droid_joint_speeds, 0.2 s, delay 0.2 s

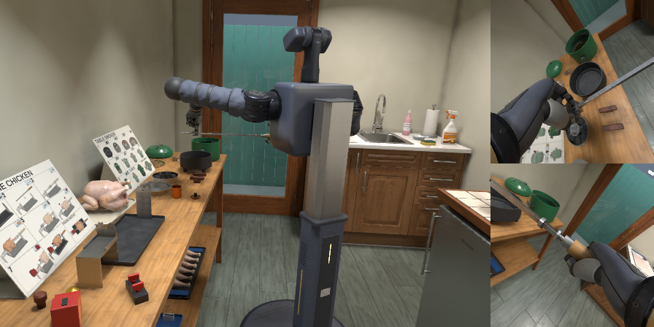R joints 54 45 -72 118 16 -75 80, 556 -140 178, 25 9 -96, 97 -10 24, 0, tips 41 77 94, 20 40 66, 7 38 66, -10 34 61, -20 33 60. L joints 104 50 -111 89 77 -50 33, 645 271 266, -1 7 -100, -98 22 3, 6, tips 15 -32 124, 16 -62 125, 6 -45 63, -10 -42 56, -22 -42 51. Torso joints 817. Base. Camera -1095 829 613, 86 -42 -27, -43 -90 4

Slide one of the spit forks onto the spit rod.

[0.01, -0.01, 0.00, 0.00, 0.00, -0.01, 0.00, 1.00, 0.000, 0.000, 0.000, 0.000, 0.000, 0.000, 0.000, 0.000, 0.000, 0.000, 0.000, 0.000, 0.000, 0.000, 0.000, 0.02, -0.32, -0.02, 0.24, -0.27, -0.13, 0.66, 1.00, 0.000, 0.000, 0.000, 0.000, 0.000, 0.000, 0.000, 0.000, 0.000, 0.000, 0.000, 0.000, 0.000, 0.000, 0.000, -0.002, 0.000, 0.000, 0.00]
